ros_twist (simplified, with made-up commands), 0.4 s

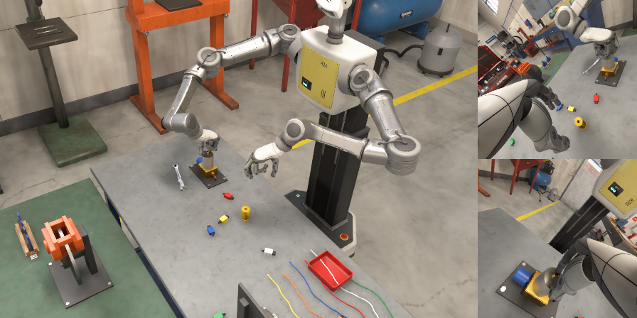R 603 -105 121, 0 1 -100, -100 -1 0, 0, tips 18 40 122, 19 63 124, 7 48 68, -11 46 60. L 571 225 233, 0 0 -100, -87 50 0, 65, tips 12 -10 134, 26 -91 135, 6 -91 135, -11 -43 72. Base. Camera 1363 1169 1299, -46 -63 -63, -82 57 3

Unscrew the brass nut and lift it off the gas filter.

right_twist: {linear: {x: -0.003, y: -0.003, z: 0.001}, angular: {x: 0.00, y: 0.00, z: 2.00}}
right_gripper: {position: 0.000}
right_thumb: {thumb_x: 0.000, thumb_y: 0.000, thumb_z: 0.000}
right_index: {index_x: 0.000, index_y: 0.000, index_z: 0.000}
right_middle: {middle_x: 0.000, middle_y: 0.000, middle_z: 0.000}
right_ring: {ring_x: 0.000, ring_y: 0.000, ring_z: 0.000}
left_twist: {linear: {x: 0.000, y: 0.000, z: 0.000}, angular: {x: 0.00, y: 0.00, z: 0.00}}
left_gripper: {position: 0.065}
left_thumb: {thumb_x: 0.000, thumb_y: 0.000, thumb_z: 0.000}
left_index: {index_x: 0.000, index_y: 0.000, index_z: 0.000}
left_middle: {middle_x: 0.000, middle_y: 0.000, middle_z: 0.000}
left_ring: {ring_x: 0.000, ring_y: 0.000, ring_z: 0.000}
cmd_vel: {linear: {x: 0.000, y: 0.000}, angular: {z: 0.000}}
